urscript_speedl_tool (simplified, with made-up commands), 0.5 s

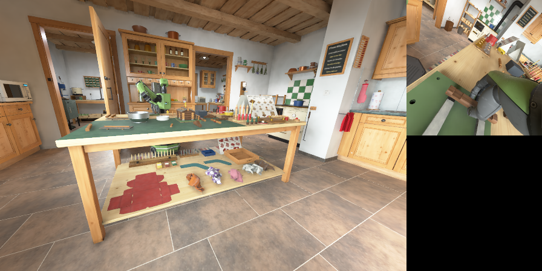R -589 184 1696, 1 100 1, 93 -2 38, 15, tips 15 31 125, 24 61 125, 6 61 125, -10 42 56. Base. Camera 988, 1 27 96, 100 -2 0

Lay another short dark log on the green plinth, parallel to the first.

speedl(in_tool([0.003, -0.002, 0.004, -0.01, 0.01, 0.00]), a=5)
rq_move(254)
set_thumb([0.000, 0.000, 0.000])
set_index([0.000, 0.000, 0.000])
set_middle([0.000, 0.000, 0.000])
set_ring([0.000, 0.000, 0.000])
set_base([0.000, 0.000, 0.000])
